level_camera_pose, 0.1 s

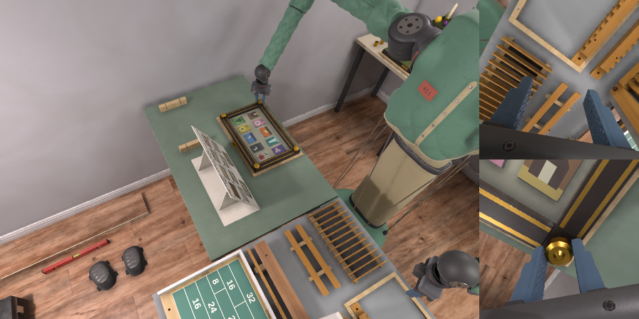R 130 1209 1244, 0 100 0, -95 0 30, 29. L 547 934 164, 0 100 0, -63 0 -78, 58. Base. Camera 1267, 0 83 56, 100 -1 0
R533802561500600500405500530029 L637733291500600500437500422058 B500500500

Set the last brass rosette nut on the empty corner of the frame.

R532803561500600500405500530024
